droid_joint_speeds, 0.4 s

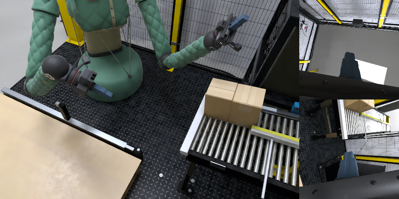R joints 39 25 -17 111 66 -79 75, 824 -122 749, 47 73 -49, 27 41 87, 0. L joints 31 8 9 111 -48 5 11, 833 385 970, 58 2 82, -62 66 42, 0. Torso joints 318. Camera 1376 -162 1377, -59 22 -77, 34 94 1

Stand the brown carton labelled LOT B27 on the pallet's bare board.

[0.19, -0.12, -0.41, -0.12, -0.27, 0.11, -0.61, 1.00, -0.08, 0.18, -0.25, 0.21, 0.75, -1.20, 0.40, 1.00, 0.000]
